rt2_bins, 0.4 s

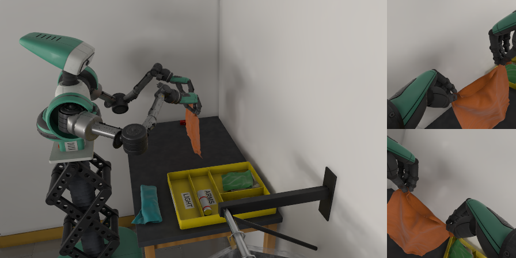R 567 -25 314, 34 21 -92, 91 18 38, 0, tips 14 40 125, 20 50 125, 3 46 125, -13 47 122, -28 49 109. L 573 142 316, 33 -21 -92, -91 19 -37, 0, tips 15 -42 125, 21 -55 126, 3 -49 126, -13 -47 121, -28 -49 109. Base. Camera 246 -1619 1069, 17 87 -47, 98 -20 -3

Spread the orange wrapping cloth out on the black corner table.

0 156 128 140 129 121 126 255 128 128 128 128 128 128 128 128 128 128 128 128 128 128 128 155 128 141 126 122 128 254 128 128 128 128 128 128 128 128 128 128 128 128 128 128 128 128 128 128
